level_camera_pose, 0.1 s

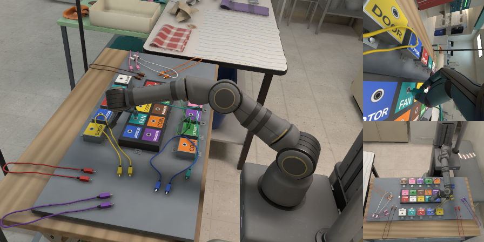R -108 693 879, 53 78 34, -55 1 83, 0, tips 13 31 104, 13 51 105, 6 37 53. Base. Camera 780, 6 63 77, 100 -9 0
R473673470553578534445501583000t500500500i500500500m500500500 B500500500

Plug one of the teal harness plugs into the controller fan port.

R473674470551579535445499583000t501523489i505476488
